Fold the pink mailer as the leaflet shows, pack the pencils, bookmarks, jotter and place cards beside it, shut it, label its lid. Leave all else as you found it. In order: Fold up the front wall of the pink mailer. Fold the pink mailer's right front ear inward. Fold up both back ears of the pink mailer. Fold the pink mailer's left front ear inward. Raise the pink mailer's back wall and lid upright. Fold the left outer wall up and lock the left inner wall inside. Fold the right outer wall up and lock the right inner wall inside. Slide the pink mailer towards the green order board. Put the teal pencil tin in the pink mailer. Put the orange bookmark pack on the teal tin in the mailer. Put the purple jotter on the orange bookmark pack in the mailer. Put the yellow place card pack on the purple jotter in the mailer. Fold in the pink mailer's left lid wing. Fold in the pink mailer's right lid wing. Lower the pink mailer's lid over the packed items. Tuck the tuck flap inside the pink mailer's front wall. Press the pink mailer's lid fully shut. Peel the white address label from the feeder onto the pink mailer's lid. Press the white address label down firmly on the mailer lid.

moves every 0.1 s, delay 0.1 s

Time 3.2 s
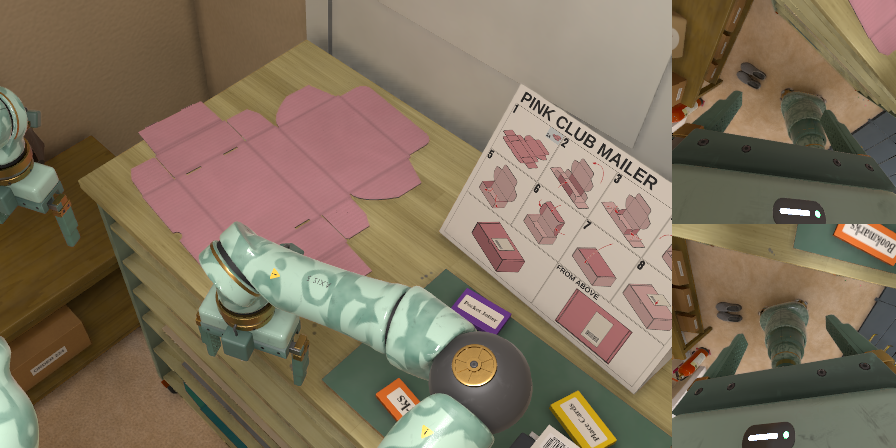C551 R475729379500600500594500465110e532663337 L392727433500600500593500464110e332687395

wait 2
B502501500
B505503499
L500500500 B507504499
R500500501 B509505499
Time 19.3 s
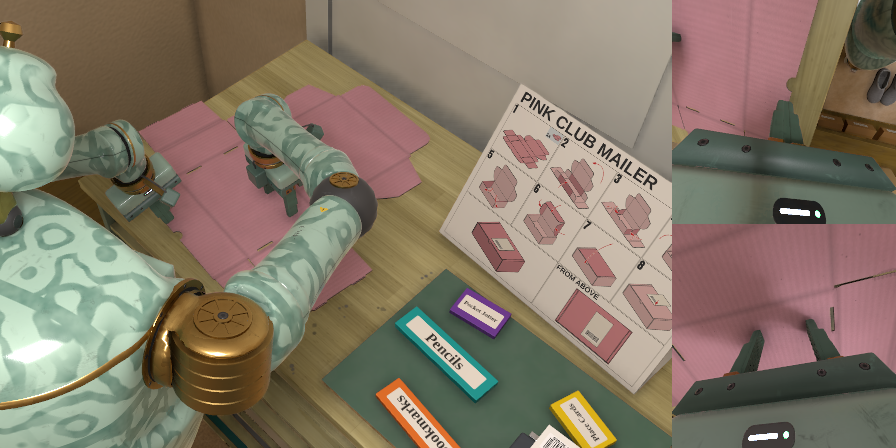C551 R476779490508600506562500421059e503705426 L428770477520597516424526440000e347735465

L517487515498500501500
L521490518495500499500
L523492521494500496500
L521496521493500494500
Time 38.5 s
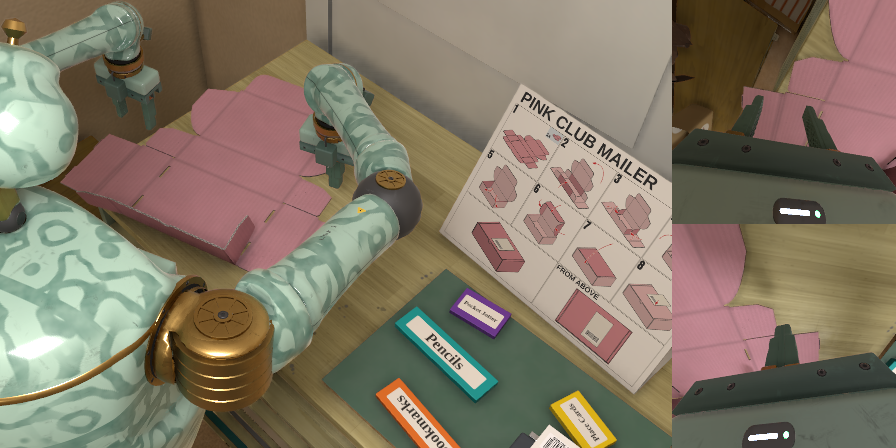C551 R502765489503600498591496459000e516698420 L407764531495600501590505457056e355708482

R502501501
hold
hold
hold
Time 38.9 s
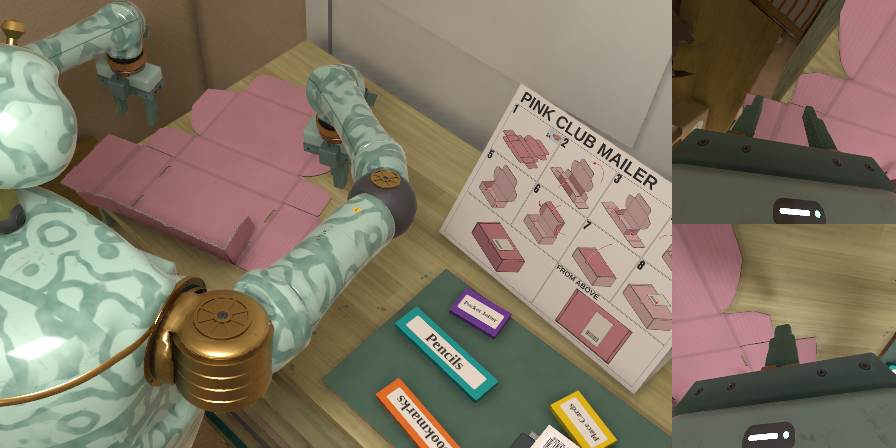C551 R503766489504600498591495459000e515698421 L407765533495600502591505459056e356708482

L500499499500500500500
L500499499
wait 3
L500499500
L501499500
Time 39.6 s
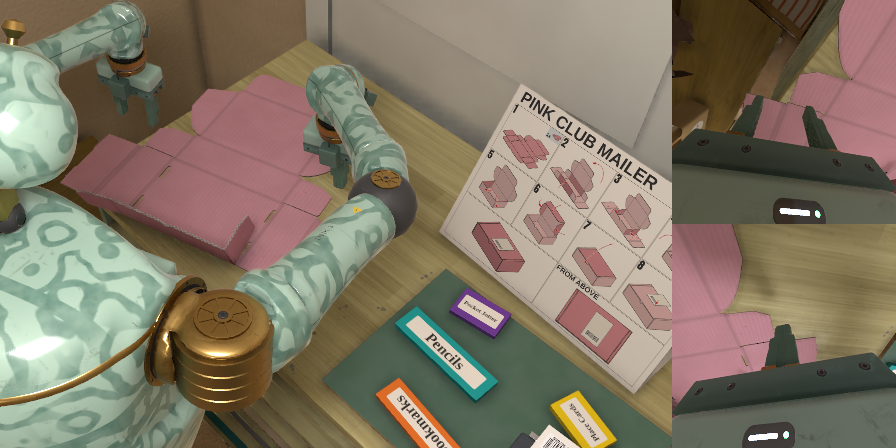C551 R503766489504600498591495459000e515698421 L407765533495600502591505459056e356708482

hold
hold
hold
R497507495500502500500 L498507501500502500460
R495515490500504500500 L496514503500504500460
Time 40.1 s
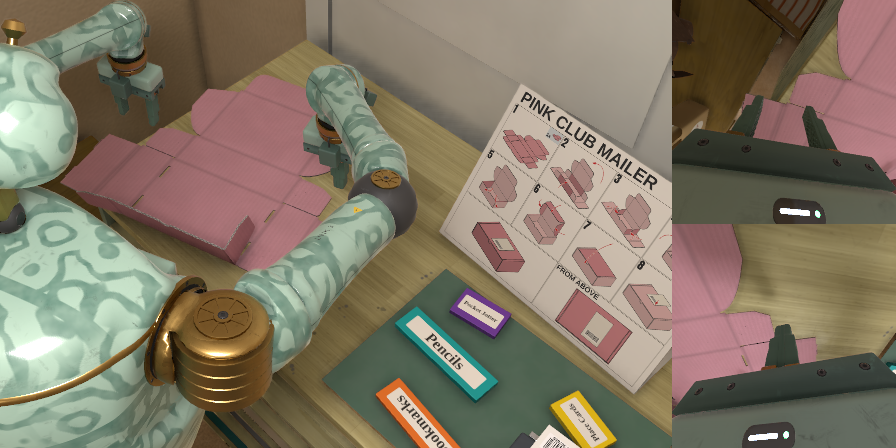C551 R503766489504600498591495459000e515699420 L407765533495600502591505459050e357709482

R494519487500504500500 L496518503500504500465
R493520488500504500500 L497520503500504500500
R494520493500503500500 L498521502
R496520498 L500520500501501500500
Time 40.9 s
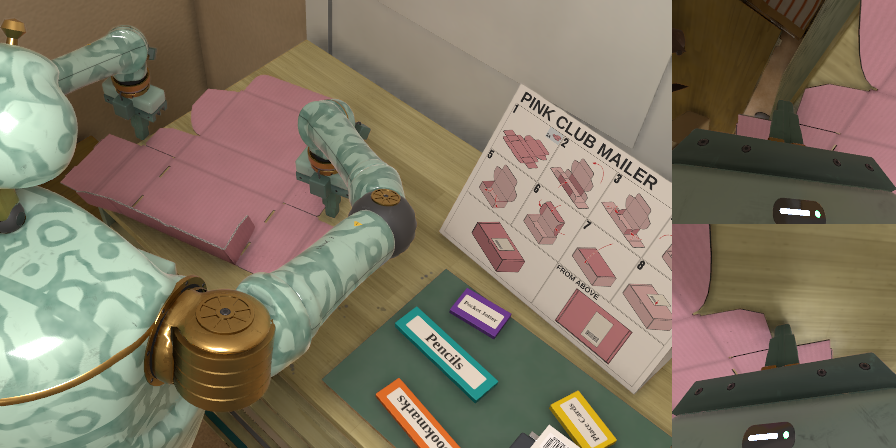C551 R499780484505600498588495453000e515706418 L406779534495600503588506453000e360714480

R492502504 L507502496
R489502505 L509502496
R492502504 L508502497
hold
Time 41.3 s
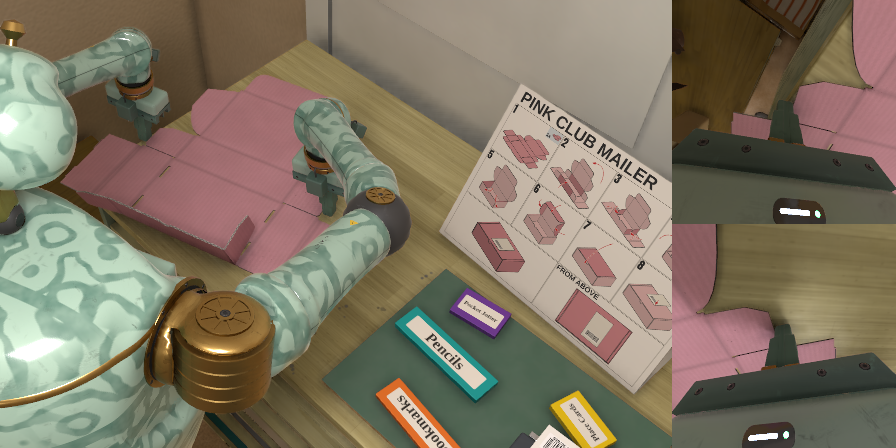C551 R497780485505600497588494453000e513706420 L408779533495600503588506453000e361714479

L504502498
hold
R496502502 L504501498
R495501503 L505500497
R494500503 L506498497
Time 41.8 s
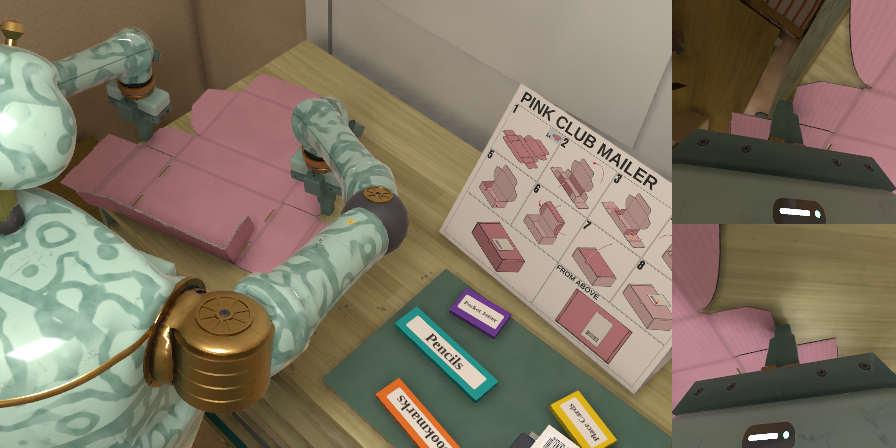C551 R497780485505600497588494453000e513706420 L408779533494600504588507453000e361714479

R494498503 L506497497499500498500
R494496503501500502500 L506495497
R494494503502500503500 L506493497498500497500
R493492502 L507492497
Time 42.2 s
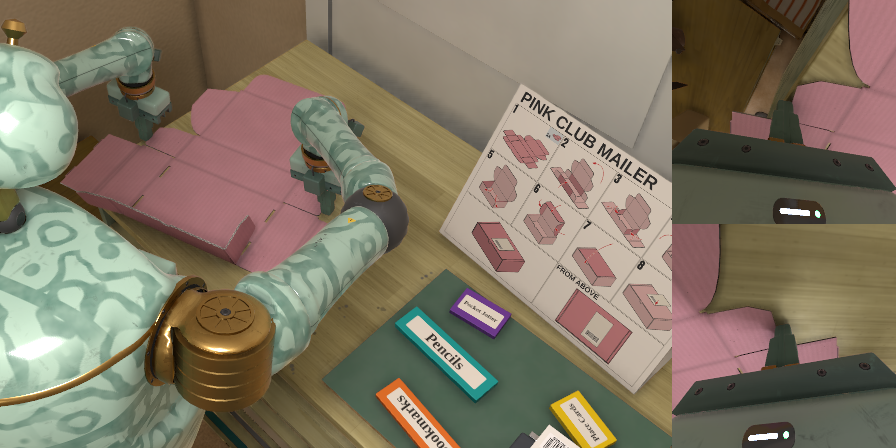C551 R497779485505600497588494453000e513705420 L408778533494600503588507453000e360714480

R493491502502499504500 L507492496498501496500
R493490503502499504500 L507491496
R492490503502500504500 L508490496498500496500
R492489503502500504500 L508489496498500495500
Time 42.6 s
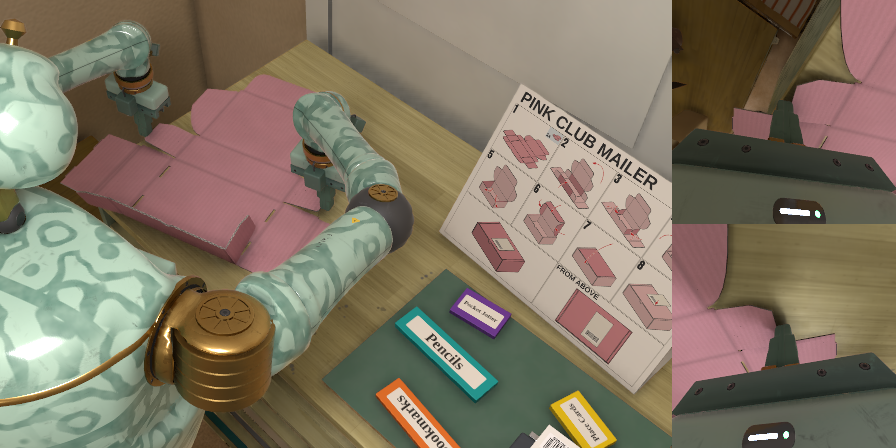C551 R496776486503600499588497453000e515704419 L409774533497600502588504453000e359712480

R490487503502500505500 L509488495498500495500
R489487504502500505500 L510488494498500495500
R488487505503500505500 L512488494497500495500
R489490504503500505500 L510491495497501495500
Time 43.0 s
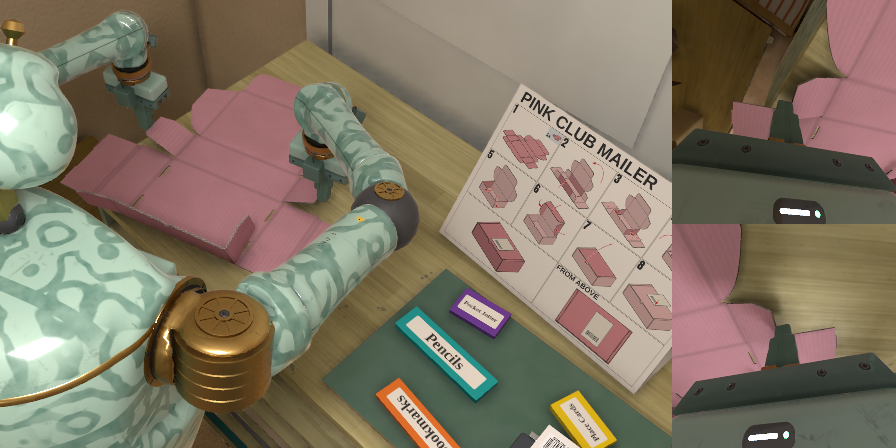C551 R495770487499600501588502453000e517701419 L411769531501600500588499453000e358711481

R501499498503500506500 L499500501497501494500
R514510492503499507500 L486510507497500494500
R516517491503499506500 L483516508497500495500
R511519494502500504500 L488519505498500495500
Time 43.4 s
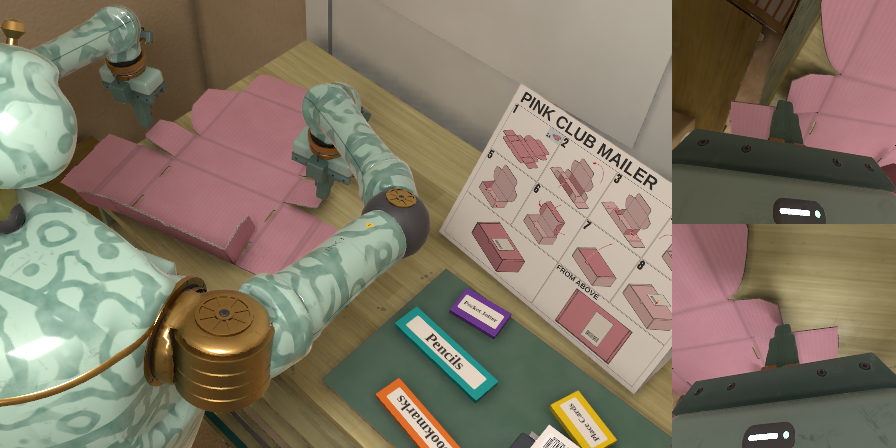C551 R497772485490599505588511453000e522705413 L408770533509599495588490453000e356712480

R504519498502500503500 L495518502499500496500
R499515500 L500515500499500498500
R496508502501500501500 L505509497
R493502503 L508502496500500499500
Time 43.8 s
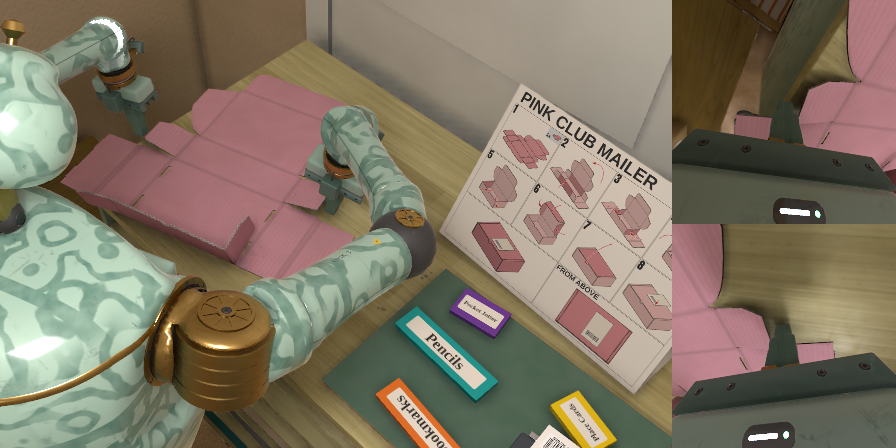C551 R498779484486599507587515454000e521709412 L407778534514599493587485453000e357715479

R492498503501500503500 L507498497499500497500
R493495503503500505500 L507495498498500495500
R494491503503500506500 L507491498497500494500
R493486504503500506500 L509486497497500494500
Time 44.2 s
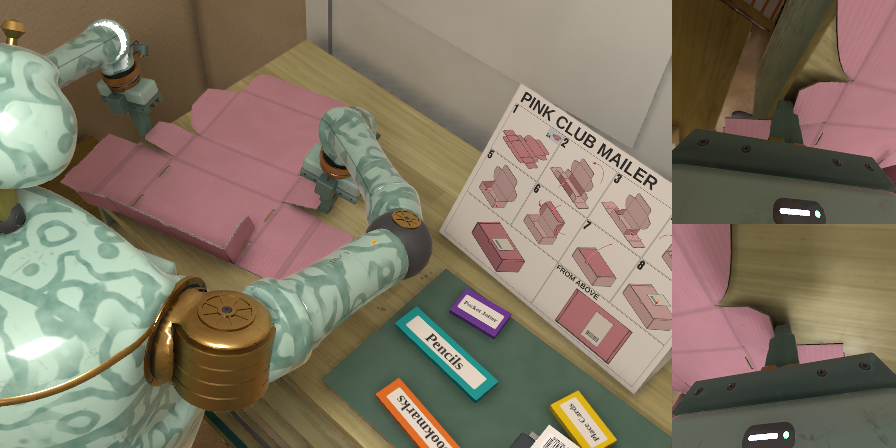C551 R496778486481598510586521454000e521709411 L410777533519598490586479453000e357715479

R489483506502500504500 L512483496
R486483507 L515483495499500499500
R481484509500500500500e492489512 L520485492
R479487511499500498500 L522488491500500501500
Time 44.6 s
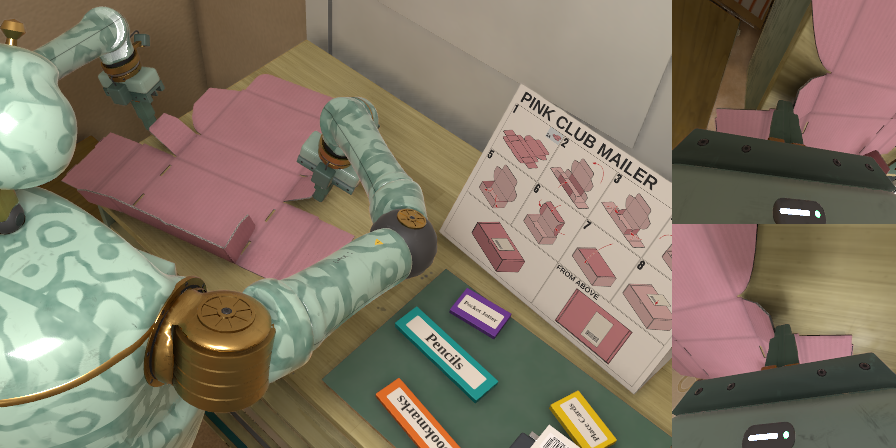C551 R491771488477597512585526454000e520706414 L415770531522597488585475454000e359713480

R477488512499500498500 L523488489501500502500
R475491512499500498500 L524491487501500502500
R475496513499500498500 L525496486501500502500
R476501512499500498500 L524501487501500502500
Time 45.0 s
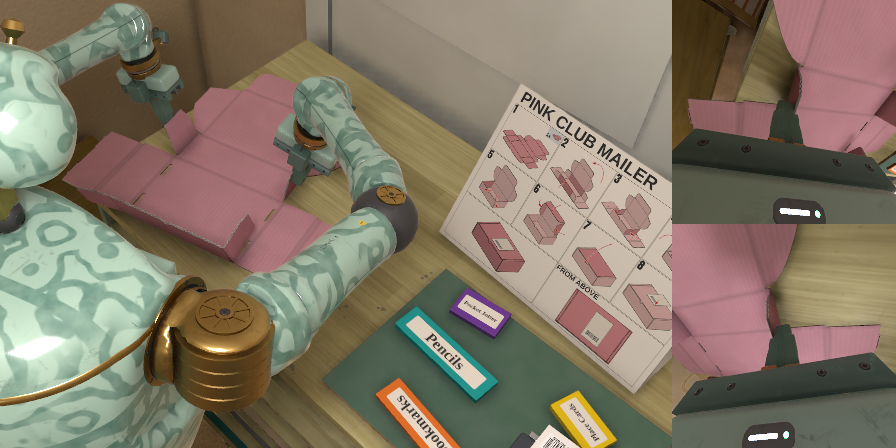C551 R481767494480597510586523454000e512703421 L425766526520597489586478454000e364712480

R479507511 L521508489
R481512509 L519513489
R485516507 L515516491
R489517505 L510517494
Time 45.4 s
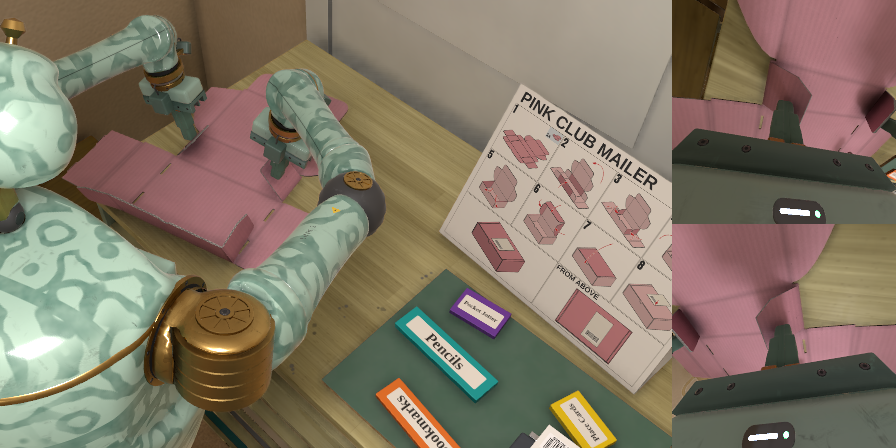C551 R472771499481598509586521454000e502705426 L434770521518598490586479453000e370714479

R493515503 L506515497
R496512501 L503512498
R499508501 L502508498
R500505500 L501505499
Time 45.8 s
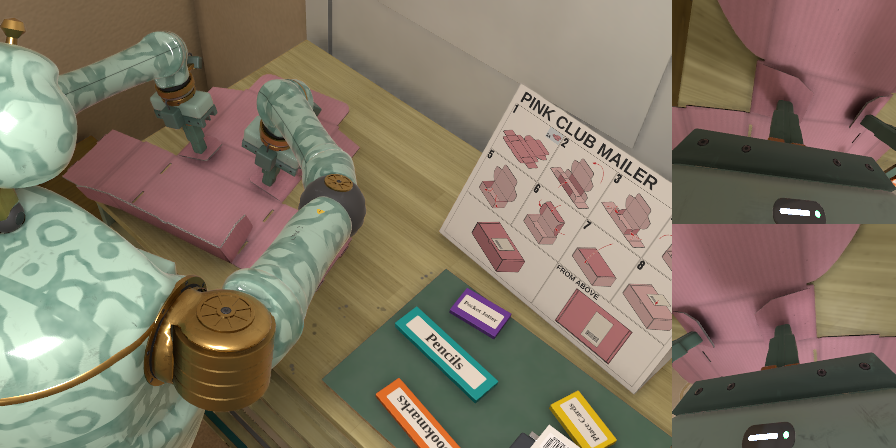C551 R469777500481598510586521454000e498708427 L437776520518598490586479454000e373716477

hold
hold
R500488499500500500540 L499489500
R501475498500501500540 L498475501
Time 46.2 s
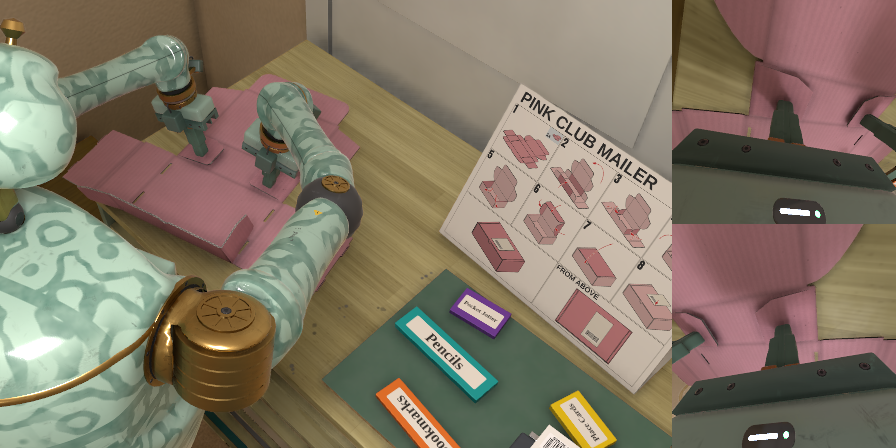C551 R469777500481598510586521454003e499707427 L437776520518598490586479454000e372716478

R502463496500502499540 L497463502501501500500
R501458495500501499522 L496458500501502500500
R498462492500496499500e514478499 L490461496
R494471489500489498500 L482469490500501501500
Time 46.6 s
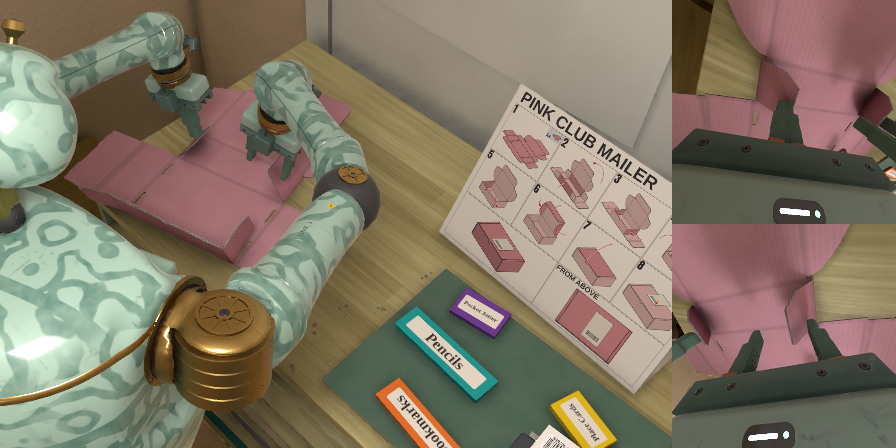C551 R470761499482598511586521453062e506699426 L435760520518598491585480452000e366710481

R487484483500479496500 L469480480
R482494478501471495500 L458489471500500502500
R480498476501468494500 L454495466500500502500
R480498476501467494500 L455498463
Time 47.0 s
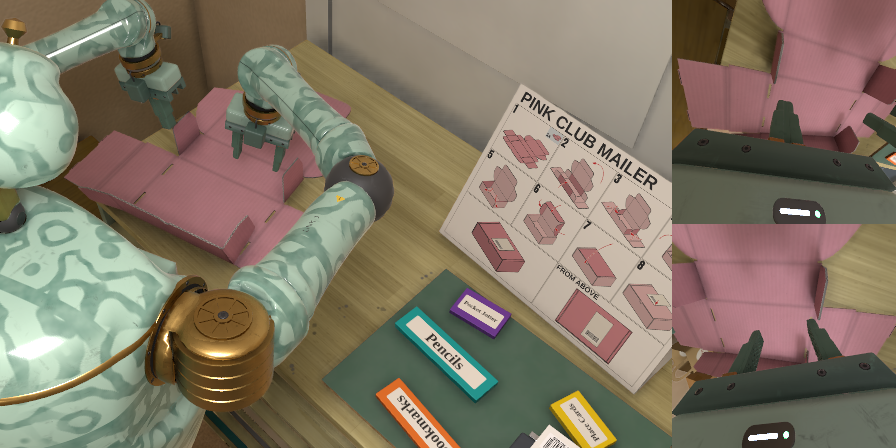C551 R464755491486599507598515486062e508697425 L421752511516598492586482451000e345709480

R480499476502467494500 L458501462499500501500
R480500475501467494500 L461503462
R480500472500468494500 L463505461499500501500
R479500469500468495500 L465506461
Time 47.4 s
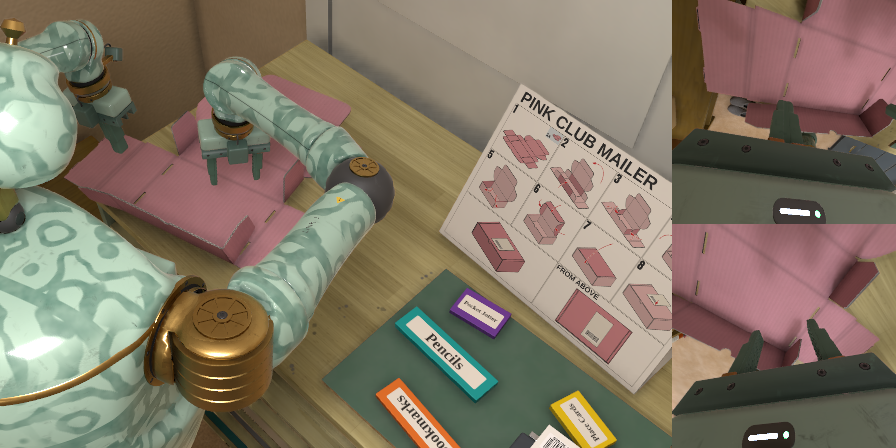C551 R455755480493600503593505536062e507697426 L403753495515599493586483451000e324707473

R479502465500467496500 L470511465
R479503463499468496500 L477517473
R482506467498472497500 L491528485
R485511474498476498500 L503537496
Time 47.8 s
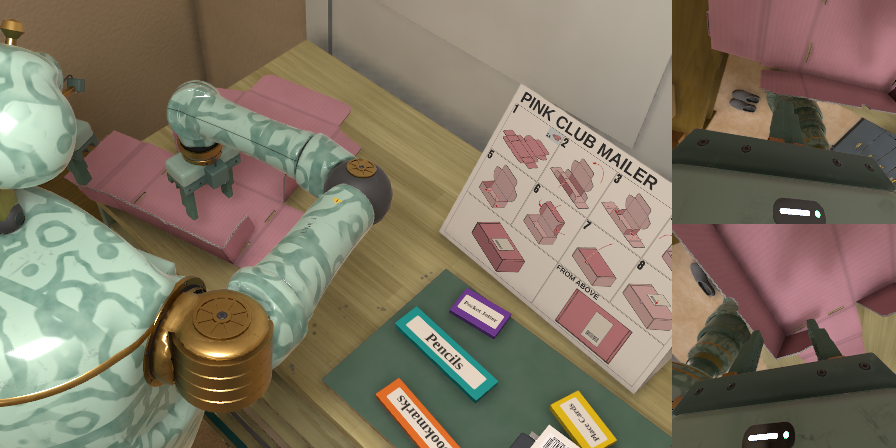C551 R445756465498600501565500576062e507699426 L391759482515599492586483452000e313707465

R492520486499486498500 L508536501500501500500
R498528496500495499500 L507528502
R501530502 L504515501
R502527503
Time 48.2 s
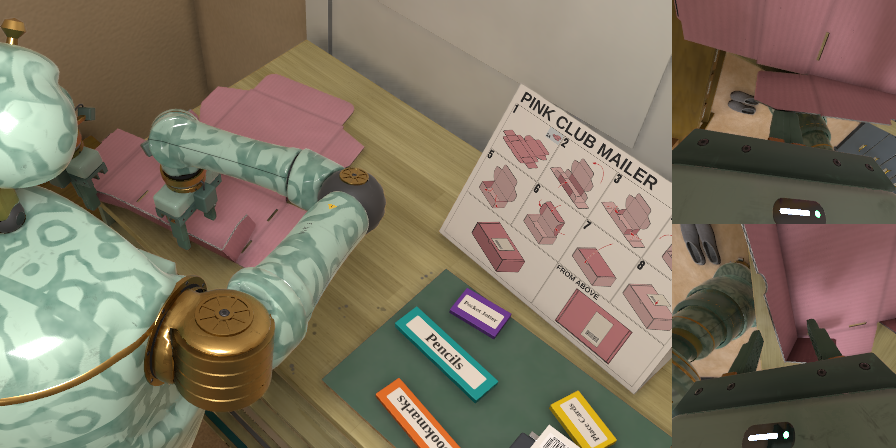C551 R442765460500600500550499587062e505706425 L393772481515599492585483451000e316714465

R502515502
R501504500
hold
hold
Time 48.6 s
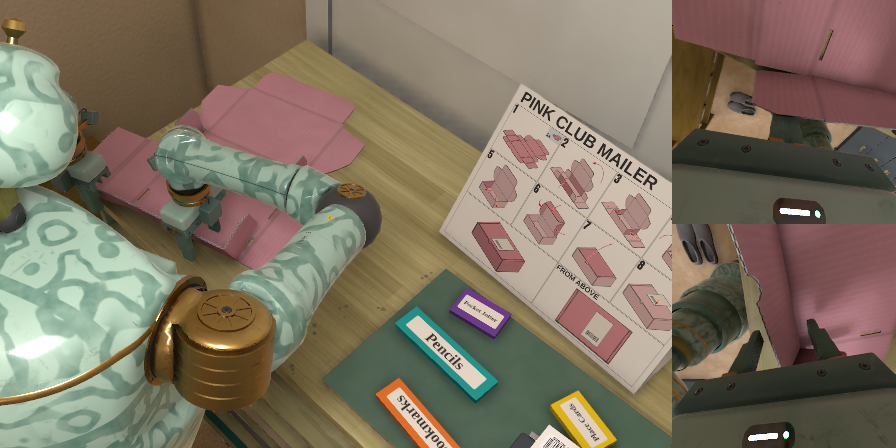C551 R443771461500600500550500587062e504709424 L394773482515599492585483451000e316714465

R502499504500500500460
R504499507500500501460 L500500501
R503499504500500501460 L500499510499500500500
R501500501500500500477 L501498521
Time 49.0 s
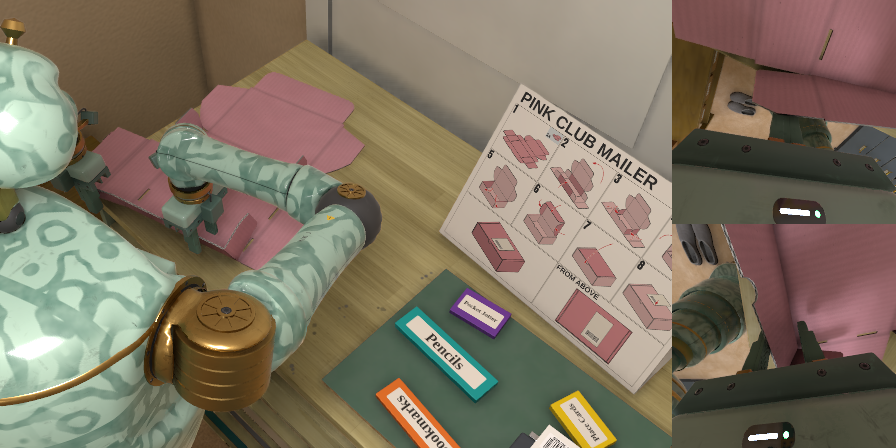C551 R444771463500600500550500587014e505709424 L394774482515599492585483451000e317714465

L507498528498500498500
L514499529498500496500
L522500524498500496500
L529500516498500495500
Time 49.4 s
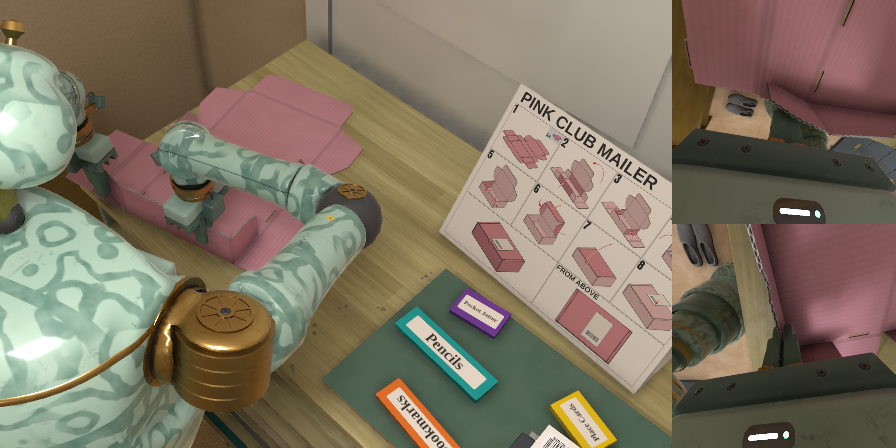C551 R444771463500600500551500586002e504709424 L398773494519598489585478452000e324716469

L534500505498500495500e525512506
L534499494497500494500e521512503
L528499483497500494500
L521500476498499495500
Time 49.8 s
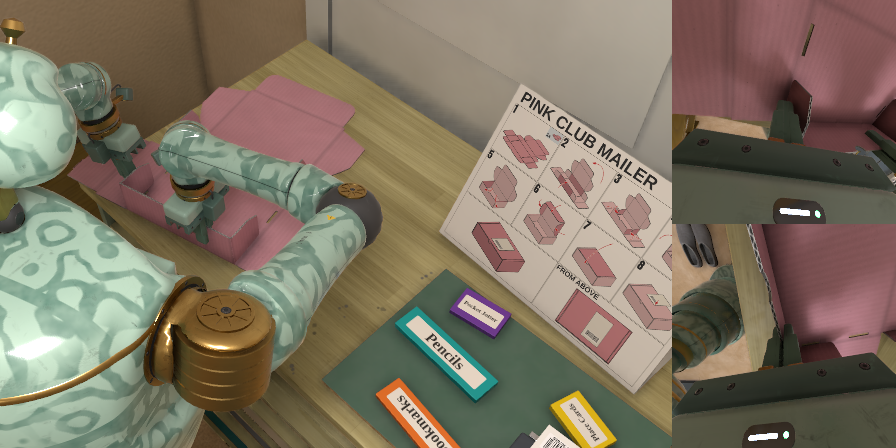C551 R444771463500600500551500586002e504709424 L412773495526595484582469453000e333720471

L512500475
L505500478500500499500
L501499487
hold
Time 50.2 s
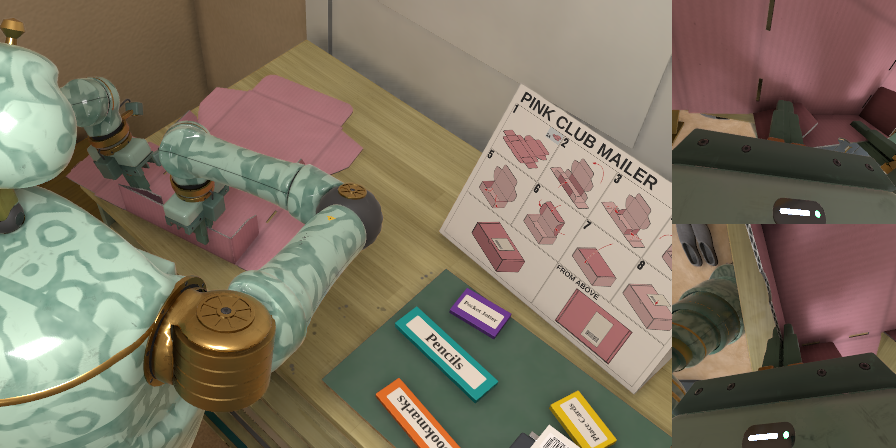C551 R444771463500600500550500587002e504709424 L417773485529594483582466453000e332722470

L500500499
hold
hold
hold
R500500500
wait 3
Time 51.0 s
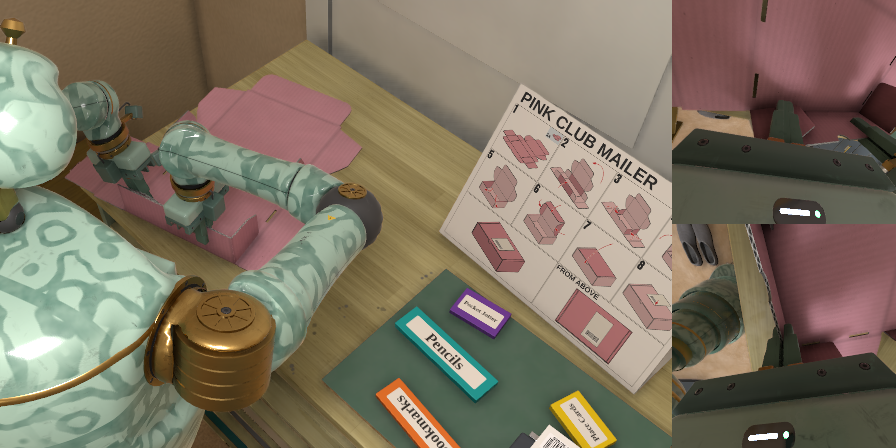C551 R444771463500600500550500587002e504709424 L417773484529594483582466453000e332722470

R500500499500500500540 L502491508501500501540
R500498499500500500540 L504482516501500503500
R500488498499500500540 L504471518502500504500
R499476498499501500540 L504464518503500505500
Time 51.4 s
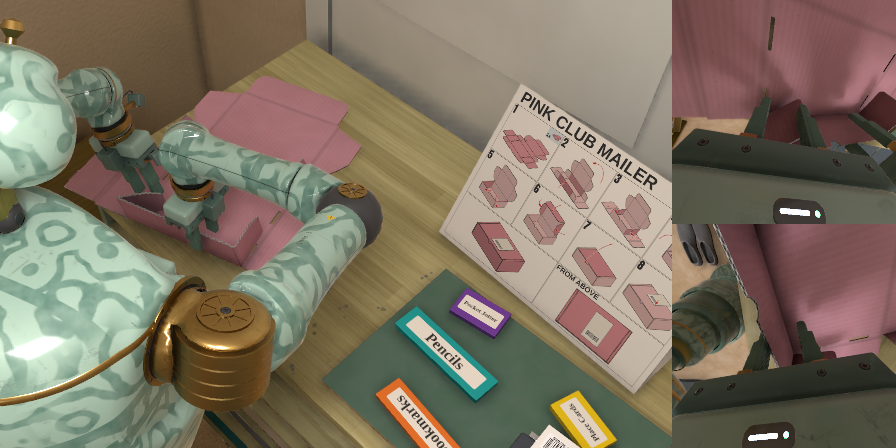C551 R444769462500600500550500587045e505707424 L418766490526595484583470453040e335717473

R499469501500505500535 L506467524502500506500
R500468505500511500500 L509475532502500508500
R503481514500521500500 L512487541501501510500
R504495521500531500500 L515494549501501511500
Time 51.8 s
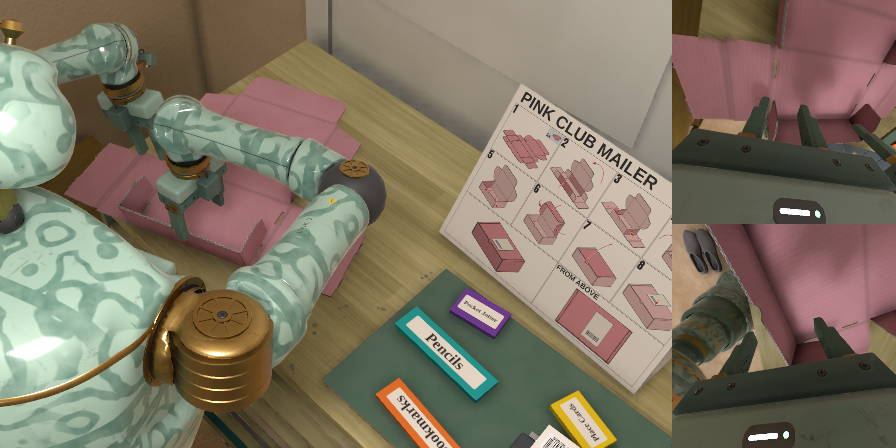C551 R445757465500600500565500576080e505698427 L422755504514598487585481451040e348708481

R505502523500533500500 L516496549502500511500
R505502522500532500500 L515497546502500511500
R504501522500532500500 L512500538502501509500
R505501523501533500500 L509506530502501507500
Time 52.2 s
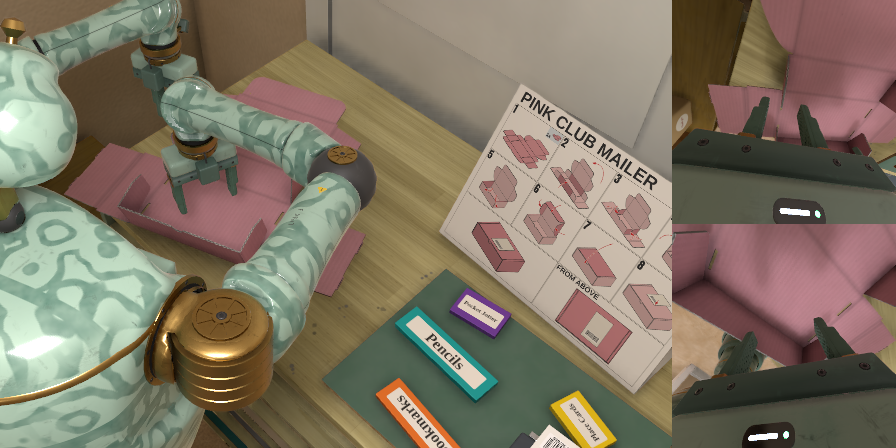C551 R447758476500600499594500535080e501695429 L429754524498599488587495450040e375700482

R504507521501534500500 L505514519501500505500
R503515519501534500500 L503522508
R502525515500534500500 L501526503
R500534511500534500500 L500527501
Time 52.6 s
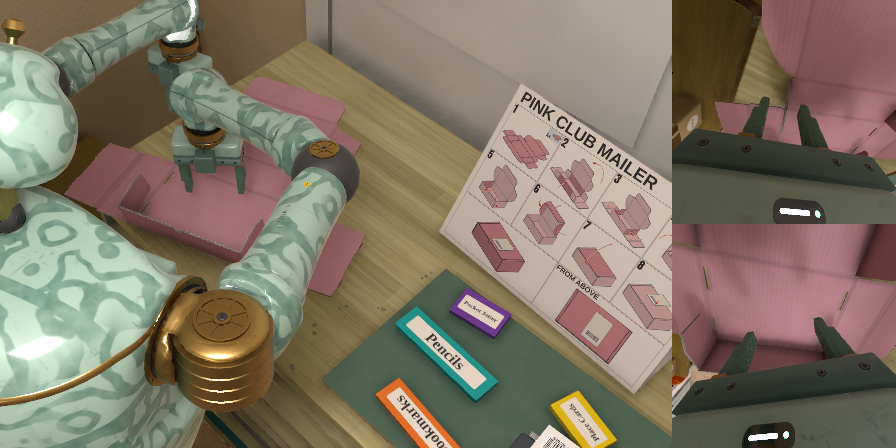C551 R448765484500600499598500483080e495696431 L430762529494599488587499451040e391699478

R499535508501529500500 L500519500
R500530505501521500500 L500508500
R500523503501512500500 L500501500
R500519501501505500500
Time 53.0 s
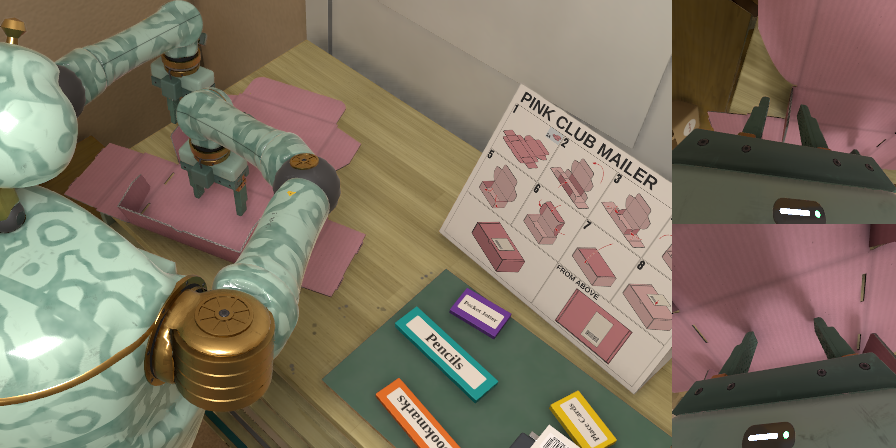C551 R448778487500600499587500451080e489703431 L430767529494599489587499450040e395699475

R500512499
hold
hold
hold
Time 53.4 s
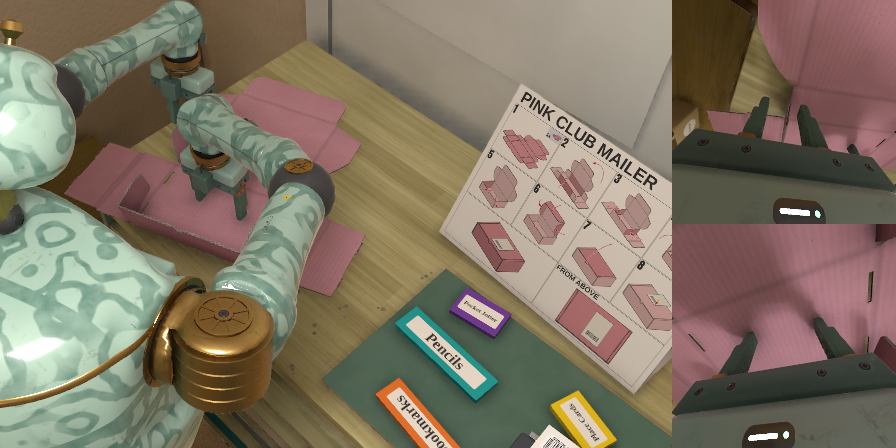C551 R448779487500600500586500450080e489704431 L430767529494599489587500450040e396699475

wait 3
L500500501
hold
hold
R500511499 L503500494500497501460
R500513499 L504499486501493501500
R500514499 L502500487501493500500
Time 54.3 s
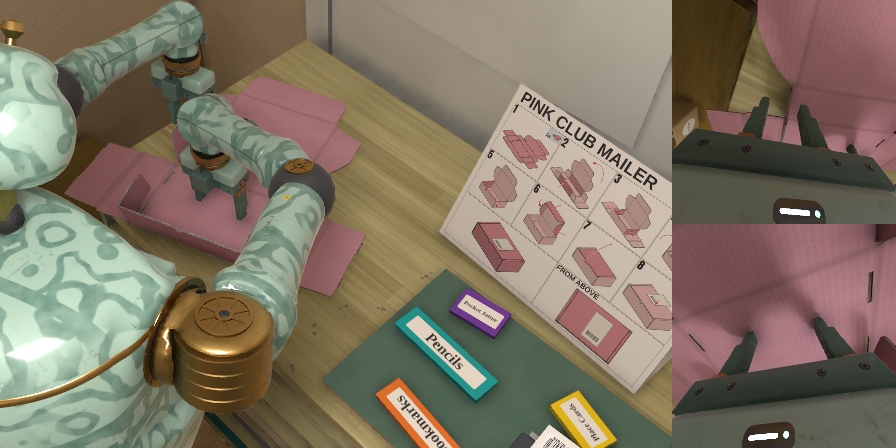C551 R448779487500600500586500450080e488704431 L431767527494599489588501453019e387703478

L500501494
hold
R501514499
hold
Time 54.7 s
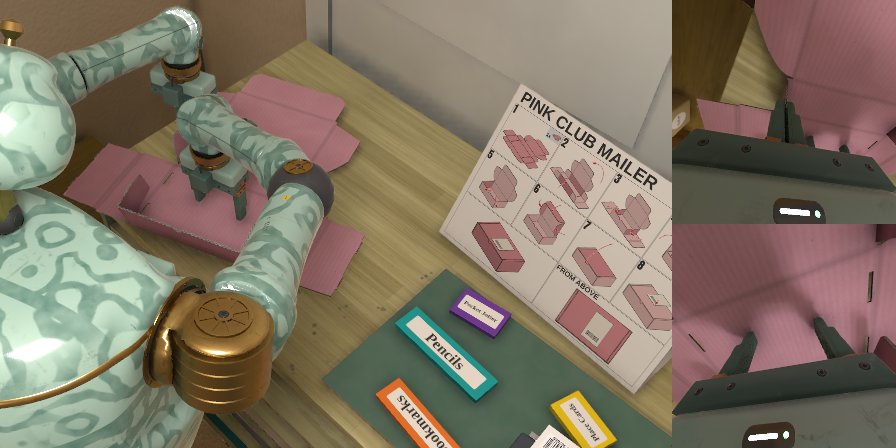C551 R448779487500600500587500450080e488704431 L431766525495599491591501458002e383705479

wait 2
R502504499 L499503498498500500506
R503495498500499500500 L499503499498499500500
R508491495500495500500 L499502500
R510491491500491501500
R509502492500493500500 L499501499
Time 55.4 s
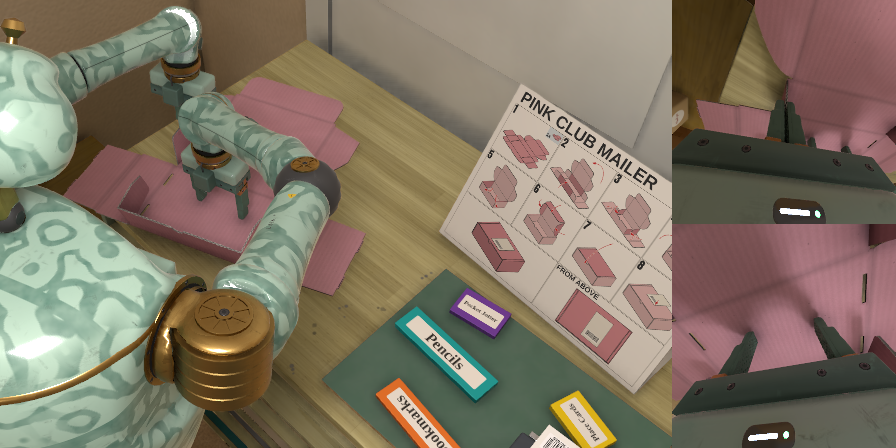C551 R450777486500600500589500455080e494703430 L431767525495599489591500459002e383705479

R506512495
R502515498 L498499498501500500500
R501513499 L497497494503500499500
R501514499 L496495490504500498500
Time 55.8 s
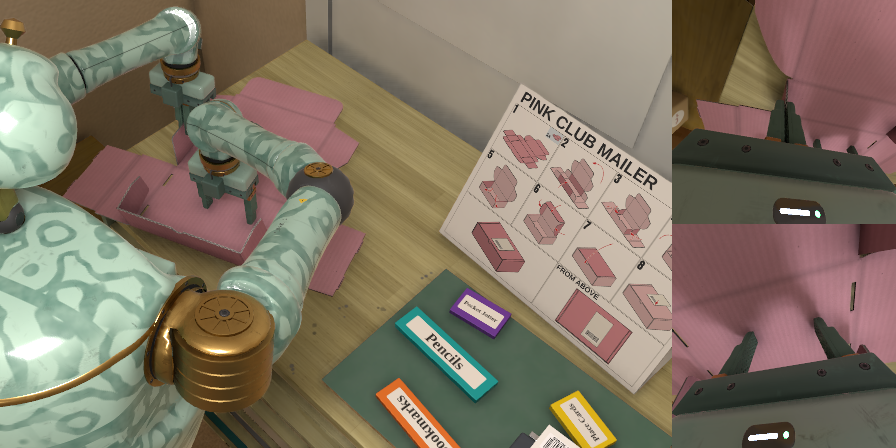C551 R452779484500600500591500459079e494704429 L430766524495600491591501459002e378706480

L494494487504500498500
L493495484505501497500
L491497480505501497506
R501514500500501500500 L490500477506501497500
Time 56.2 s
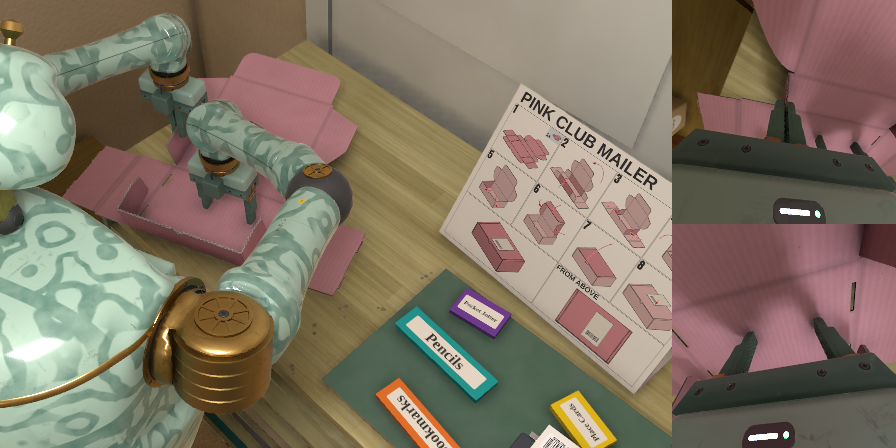C551 R452779484500600500591500460079e494705429 L428763518500600502591501459003e363709481

L490505477506501497500
L491510477506501498500
L491515478506501498500
L491519481506502498500
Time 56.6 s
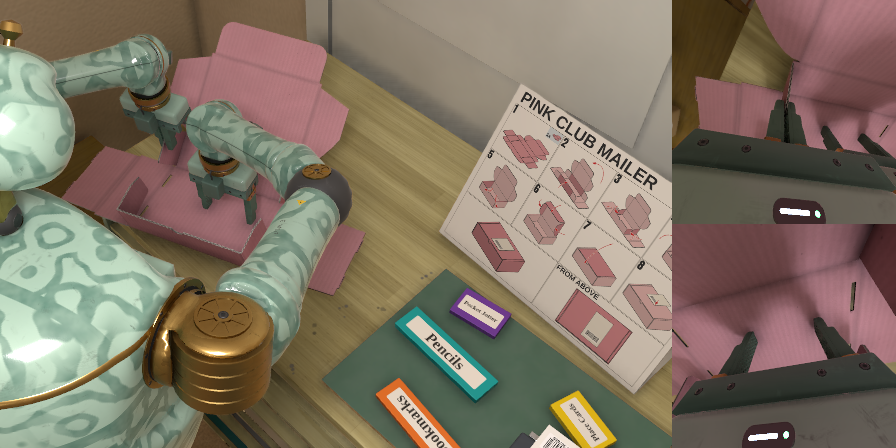C551 R452779484500600500592500460079e494705429 L424763509506599515592501460003e350712479

L492522484506502498500
L494524487505502499500
R501512500500501500500 L496523490505502499500
R501502499502501499500 L497521494504501499500
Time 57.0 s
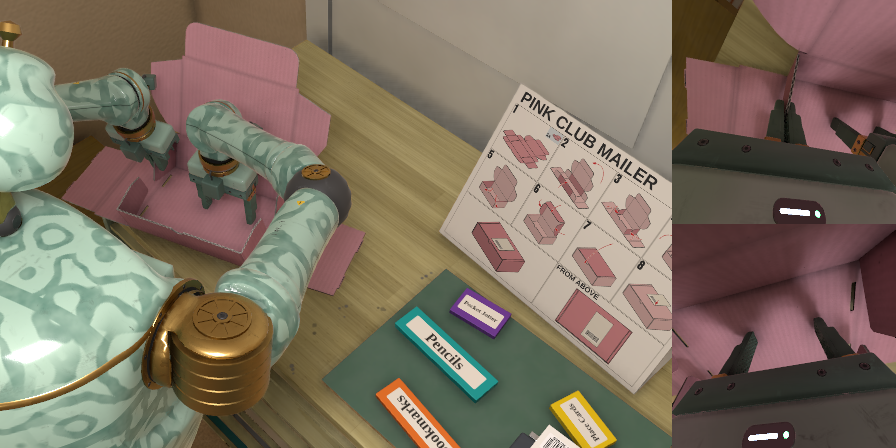C551 R452779484500600500591500460079e494705429 L420769502512596525591499459003e342717476

R501489498505501498500 L498519497503501500500
R502472498508500497500 L499513499
R501458496510500495500
R502457495511500495500
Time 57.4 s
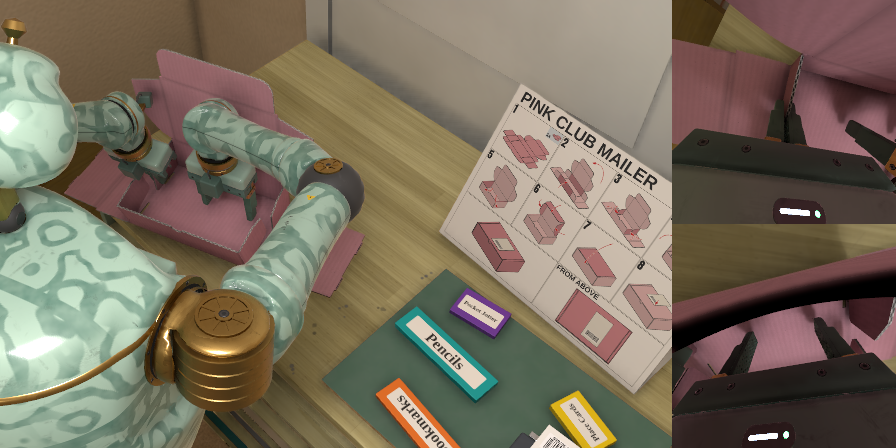C551 R453771483504599510591500459080e501697429 L420774501514595529591500458002e340719474

R505462495510500495500
R514474491510500495500
R523487487511500495500
R531496484511500495500
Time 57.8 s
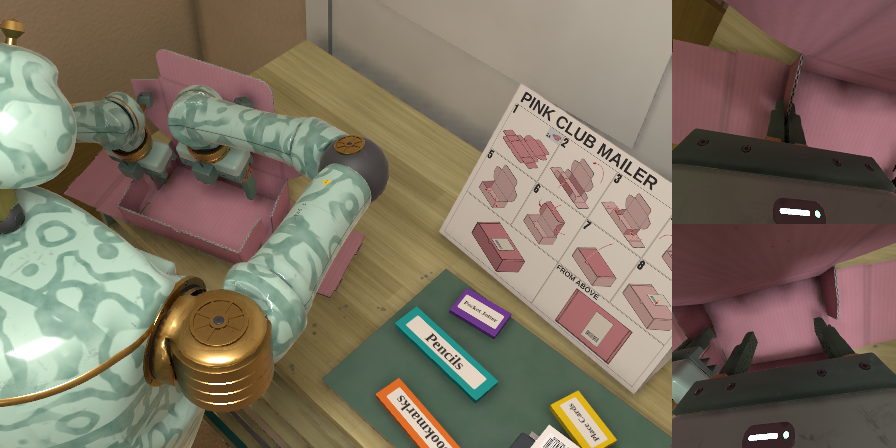C551 R457757479512596527591500459080e511688425 L420774501514595529591500458002e340719474

R533501483511500494500
R528508485512500494500
R521513489512501494500
R511518493512501494500
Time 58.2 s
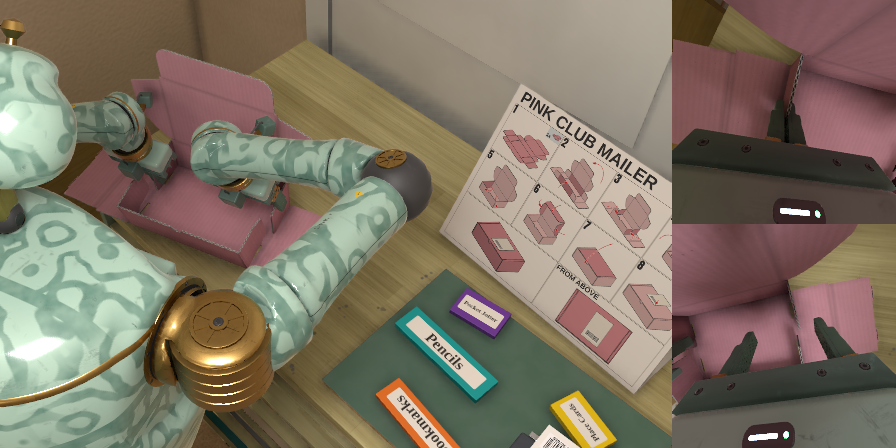C551 R470758473519588544591500459080e521689417 L420774501513595529591500458002e340719474

R502520497511500495500
R499513499507500497500
hold
R500501500
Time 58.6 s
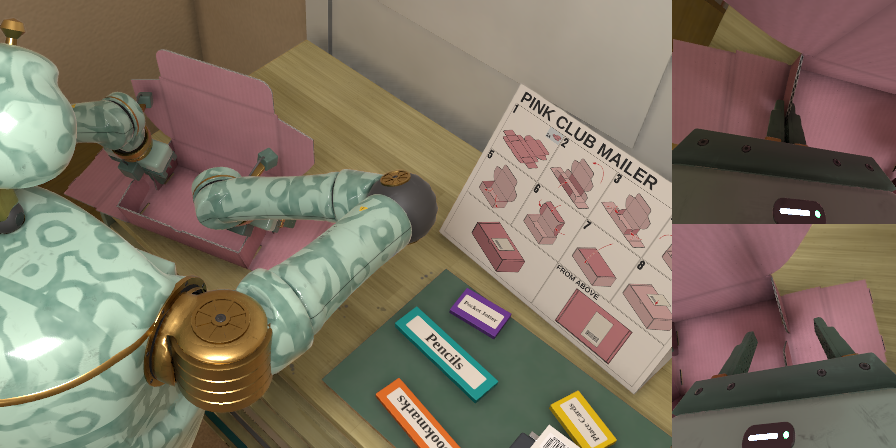C551 R471764471524580555591501458080e521695417 L420774501513595529591500458002e340719474

hold
hold
hold
R498510497502500499496
R497519495504500498500
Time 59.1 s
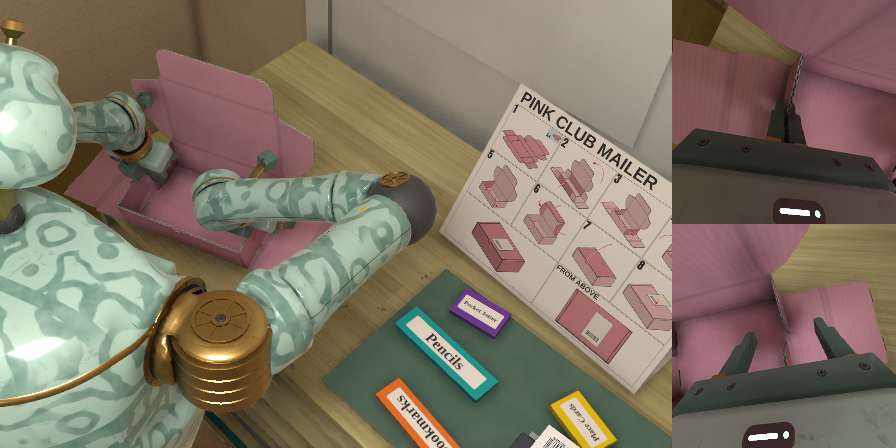C551 R471766471525579555591500458076e520697417 L420774501513595529591500458002e340719474

R499520498504500498496
R502517503
R504513508501500500496
R505508511
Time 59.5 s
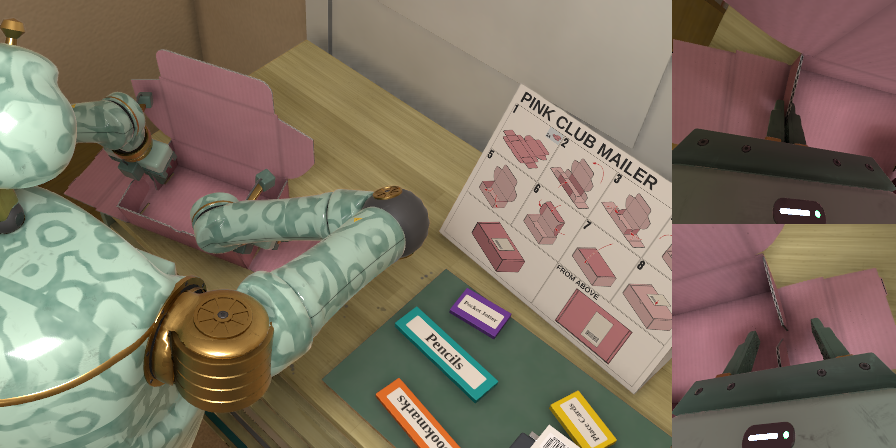C551 R472773472526577558591500458068e519702416 L420774501513595529591500458002e340719474

R506508511500501500496
R506509511
R503507507501500499496
hold
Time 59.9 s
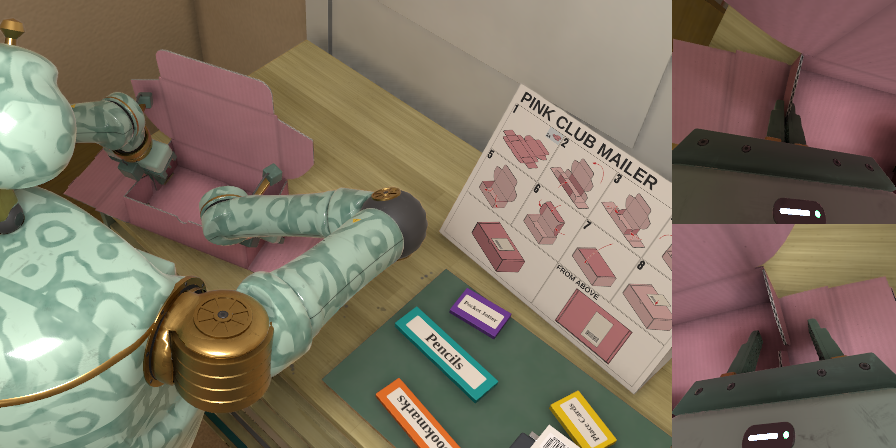C551 R474775476526577558591501458060e519703416 L420774501513595529591500458002e340719474

R501504502501500499496
hold
R501504502501500499460
R501504502501500499460
